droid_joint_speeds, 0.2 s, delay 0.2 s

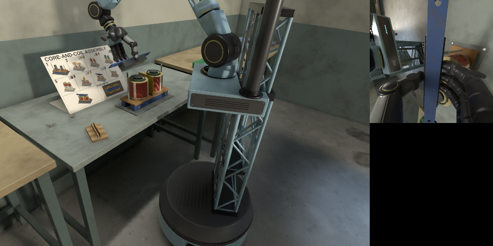R joints 32 34 20 106 -5 84 11, 500 -120 1048, -63 24 -74, 69 -25 -68, 34, tips 0 -28 175, 30 30 178, 0 30 179, -30 30 179. Torso joints 533. Base. Camera 137 994 1394, 4 -85 -53, -99 -10 8

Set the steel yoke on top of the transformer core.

[0.18, -0.03, -0.12, 0.14, -0.03, -0.15, -0.12, 0.87, 0.000, 0.000, 0.000, 0.000, 0.000, 0.000, 0.000, 0.000, 0.000, 0.000, 0.000, 0.000, 0.000, 0.000, 0.000, 0.00]
